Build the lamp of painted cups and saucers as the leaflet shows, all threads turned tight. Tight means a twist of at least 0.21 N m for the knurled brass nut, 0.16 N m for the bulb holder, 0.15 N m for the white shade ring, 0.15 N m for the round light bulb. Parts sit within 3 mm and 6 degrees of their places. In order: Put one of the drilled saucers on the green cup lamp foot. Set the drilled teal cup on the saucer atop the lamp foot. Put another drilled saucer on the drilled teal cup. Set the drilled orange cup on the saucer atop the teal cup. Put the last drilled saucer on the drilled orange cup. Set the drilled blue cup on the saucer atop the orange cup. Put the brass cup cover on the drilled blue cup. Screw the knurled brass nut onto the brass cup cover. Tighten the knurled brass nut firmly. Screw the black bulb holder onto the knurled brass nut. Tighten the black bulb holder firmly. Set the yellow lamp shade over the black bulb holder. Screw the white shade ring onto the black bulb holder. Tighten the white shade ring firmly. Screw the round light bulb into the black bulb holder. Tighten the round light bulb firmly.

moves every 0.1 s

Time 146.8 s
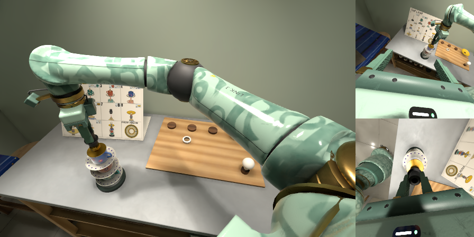C540 R428588331501600500463500593027e501539331 L391530247492552585600500510110e385548146 E461540

R500501500499523500500
R500500500499544500500
R500500500499553500500
R500500500499554500500e499483499
R500500500499555500500
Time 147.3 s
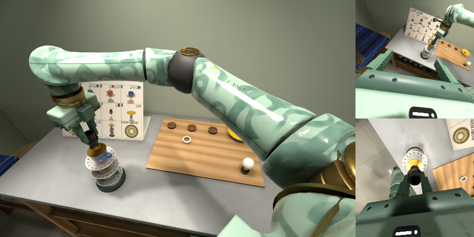C540 R428588331500600500546500589027e501534331 L391531247492552585600500510110e385548146 E461540

R500500499499555500500
R500500499499554500500
R500500499499554500500
R500500499499555500500e498486497
R500500499499555500500
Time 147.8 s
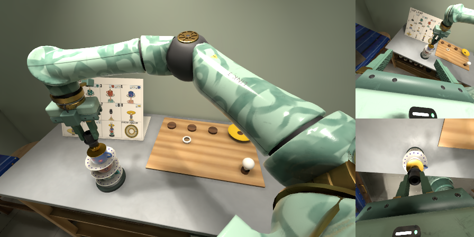C540 R429588331500600501599499514027e501526330 L391530247492552585600500510110e385548146 E461540

R500500499499554500500
R500500499499554500500e498484494
R500500499499554500500
R500500499499554500500
R500500499499555500500e499497498
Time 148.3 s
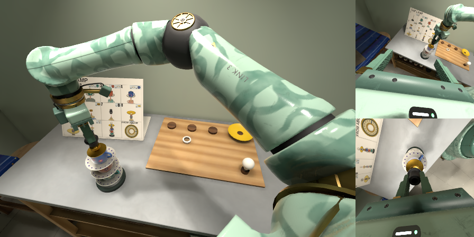C540 R429588331501600501554500416027e500518327 L391531247492552585600500510110e385548146 E461540

R500500499499555500500e500500500
R500500499499554500500e501503501
R500500499498554500500
R500500499498554500500e500498500
R500500499499554500500e500501501
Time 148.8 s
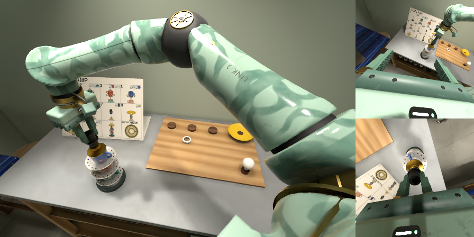C540 R429588331501600500463501407027e499517326 L391530247492552585600500510110e385548146 E461540

R500500499499555500500e501505501
R500500499499555501500e501501502
R500500499499555501500e501499501
R500500499499554500500e501503500
R500500499499554500500e501502501
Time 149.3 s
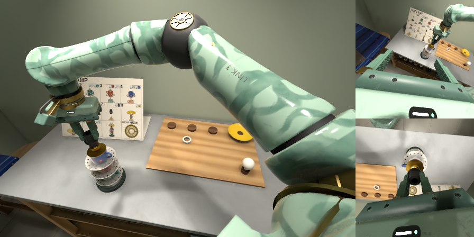C540 R429588331501600500401501485027e499518326 L391531247492552585600500510110e385548146 E461540

R500500499499551501500e501500502
R500500499499532501500
R500500499499511501512
hold
hold
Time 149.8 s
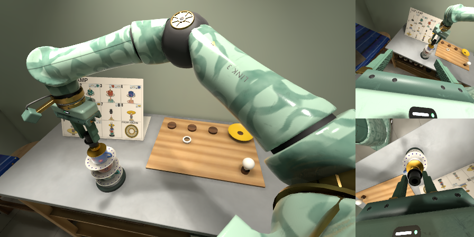C540 R429588331501600500406501534039e499517326 L392530247492552585600500510110e385548146 E461540

hold
hold
hold
R500499500500476500500
R500499500500453500500
R501500501500446500500
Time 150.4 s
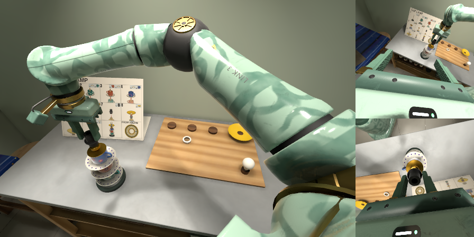C540 R428588331501600499400501499039e500520328 L392530247492552585600500510110e385548146 E461540

R501500501501446501500
R501500500501446501500
R500499500500446500500
R500499500500446500500
R500500500500445501500e500510502
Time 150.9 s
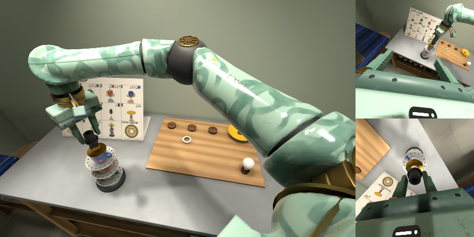C540 R429588331501600499450500413039e501529331 L392530247492552585600500510110e385548146 E461540

R501500500501445501500
R501500500501446500500
R501500500500446500500
R500500499500446500500
R500500500501446501500
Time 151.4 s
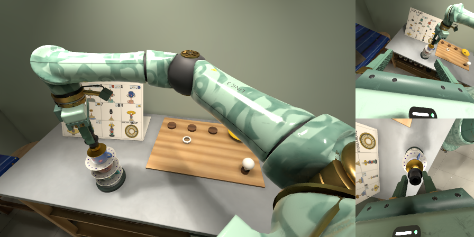C540 R429588331501600499550499414039e501536331 L391531247492552585600500510110e385548146 E461540

R500500500500445501500
R501500500500445500500
R501500499501446500500
R500500500501446501500
R500499500500446501500
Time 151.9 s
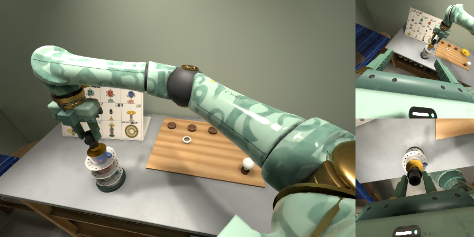C540 R429588331501600499600499490039e500543331 L391531247492552585600500510110e385548146 E461540

R501500500500446500500
R501500500501446500500
R500500499500445501500
R500500499500445501500
R501500500500446501500
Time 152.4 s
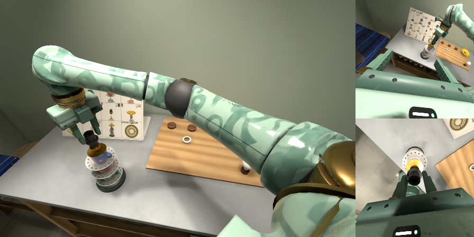C540 R429588331501600499558500581039e499550329 L391531247492552585600500510110e385548146 E461540

R501499500500450500500
R500500500501469500500
hold
R501500500500499500500
R501499500500500500461
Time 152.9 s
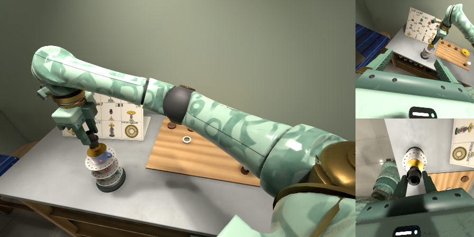C540 R429588331501600499503501600039e498553328 L391531247492552585600500510110e385548146 E461540

hold
hold
hold
R500499501500504500500
R500499501500524500500
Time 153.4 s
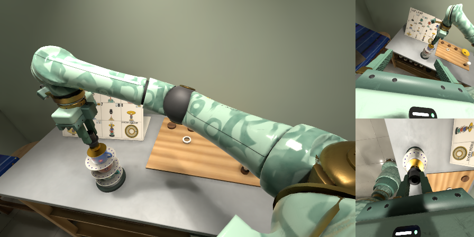C540 R429588331501600500503500600026e498553328 L391531247492552585600500510110e385548146 E461540

R500499501500545500500
R500499501500553500500
R500499501500555500500
R500499501500556500500
R500499502499556499500
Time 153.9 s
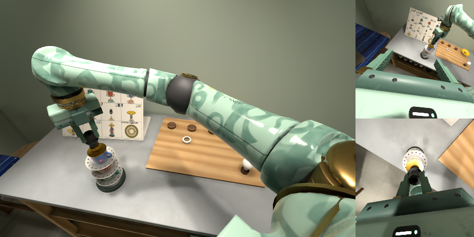C540 R429588331500600500584500554026e500546330 L391531247492552585600500510110e385548146 E461540

R500499502499555499500e501491501
R501499501500556500500
R501500501501556500500
R501499502500555499500
R501499502500556499500
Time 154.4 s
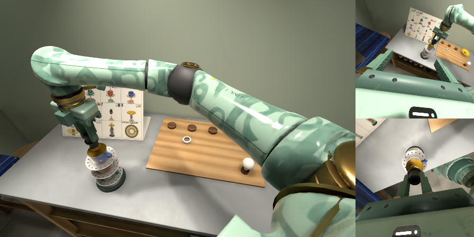C540 R428588331500600499589500455026e501540331 L391531247492552585600500510110e385548146 E461540

R501499501500556499500
R501499501499555499500
R501499501499555499500
R501499501499556499500
R501499500499556499500
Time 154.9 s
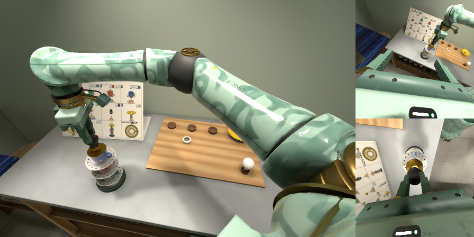C540 R428588331500600500516500401026e501533331 L391531247492552585600500510110e385548146 E461540

R501499500499556499500
R501499500498555499500
R501499500498555499500
R501499500499555500500e498483496
R501499499499554500500
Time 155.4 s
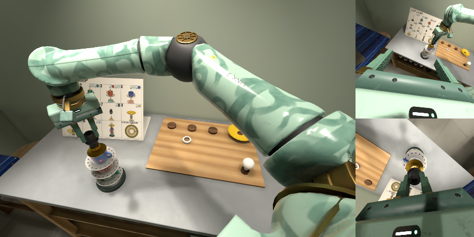C540 R428588331501600500415501447026e500525329 L391531247492552585600500510110e385548146 E461540

R501499499500554500500
R501500499500555500500
R500500499499551500500
R500499499500531500500
R500499499500510500513
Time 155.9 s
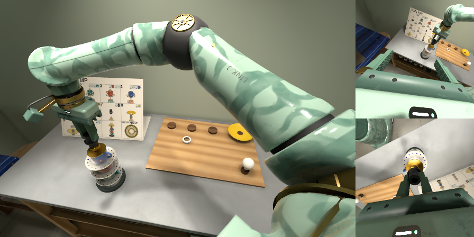C540 R429588331501600500405501532026e500518327 L391530247492552585600500510110e385548146 E461540

hold
hold
hold
hold
hold
R501500500500477500500
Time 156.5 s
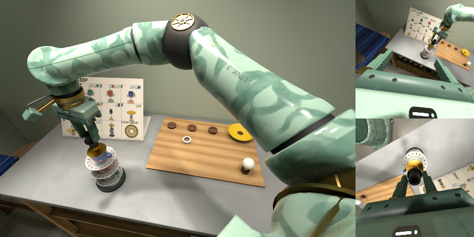C540 R429588331501600499404501529039e500518327 L391531247492552585600500510110e385548146 E461540

R501500500500454500500
R501500500500446501500e503513506
R501500500500446501500
R501500500501446501500
R500499500501445500500
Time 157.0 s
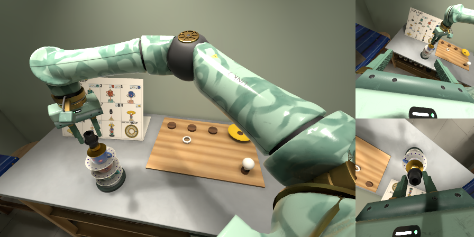C540 R429588331500600500426500433039e501526330 L391531247492552585600500510110e385548146 E461540

R500499500500445500500
R500500500500446500500
R501500501501446501500
R501500500500446501500
R501500499500446500500
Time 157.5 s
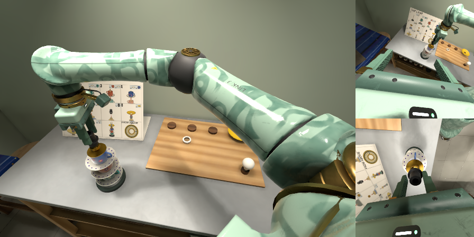C540 R429588331500600499521499402039e502534331 L391531247492552585600500510110e385548146 E461540

R500500499501445500500e499510500
R500500499501445501500
R500500500500446500500
R501500500500446500500
R500500500500446501500
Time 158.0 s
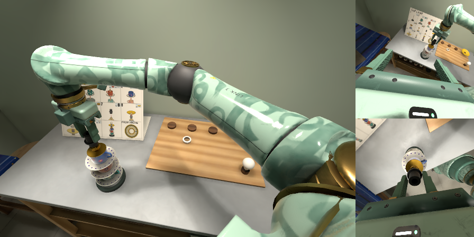C540 R429588331501600499595499470039e501540331 L392530247492552585600500510110e385548146 E461540

R500499500501446501500
R501500500501446500500
R501500500500445500500
R500500500500445501500
R500500500500446501500
